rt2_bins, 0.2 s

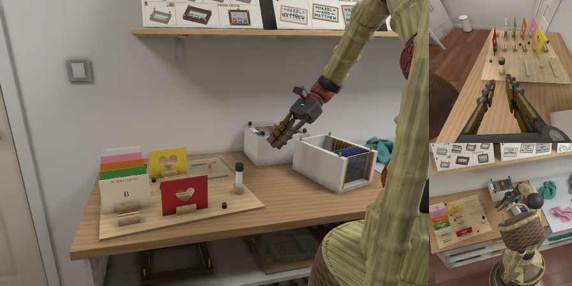R 495 -51 177, 6 74 -67, 100 -7 1, 26. Base. Camera -204 584 487, 83 -46 -32, -48 -87 0

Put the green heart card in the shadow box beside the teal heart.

0 140 165 128 128 128 127 205 128 128 128
